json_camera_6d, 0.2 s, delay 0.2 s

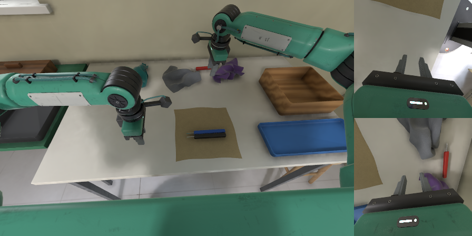R 154 -217 662, -2 47 88, -11 -88 47, 37. L -118 60 490, 0 60 80, 5 80 -60, 34. Head -3 53. Camera 512, 0 -60 -80
{"right": {"position": [0.154, -0.217, 0.662], "rotation": [-0.994, 0.086, -0.073, -0.111, -0.877, 0.467], "gripper": 0.037}, "left": {"position": [-0.118, 0.060, 0.490], "rotation": [0.998, -0.041, 0.036, 0.055, 0.798, -0.600], "gripper": 0.034}, "head": [-0.050, 0.923]}

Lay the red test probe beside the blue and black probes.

{"right": {"position": [0.165, -0.281, 0.716], "rotation": [-0.992, 0.103, -0.078, -0.126, -0.910, 0.395], "gripper": 0.037}, "left": {"position": [-0.118, 0.059, 0.490], "rotation": [0.998, -0.042, 0.036, 0.055, 0.799, -0.599], "gripper": 0.034}, "head": [-0.049, 0.923]}
